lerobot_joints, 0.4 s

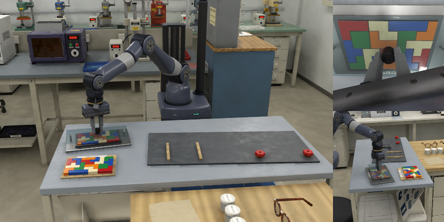R joints 43 60 43 0 77 -67, 517 -425 60, 0 -1 -100, 41 -91 1, 23. Torso joints 424. Base. Camera 1923 -259 716, -92 9 -38, 10 99 0
{"j1.pos": 42.8, "j2.pos": 60.0, "j3.pos": 42.7, "j4.pos": -0.4, "j5.pos": 76.6, "j6.pos": -67.2, "grip.pos": 21, "t1.pos": 424.1, "forward.pos": 0.0, "left.pos": 0.0, "turn_left.pos": 0.0}

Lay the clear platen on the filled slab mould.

{"j1.pos": 43.1, "j2.pos": 60.9, "j3.pos": 42.0, "j4.pos": 0.3, "j5.pos": 77.3, "j6.pos": -67.6, "grip.pos": 13, "t1.pos": 424.0, "forward.pos": -0.1, "left.pos": 0.2, "turn_left.pos": 0.0}
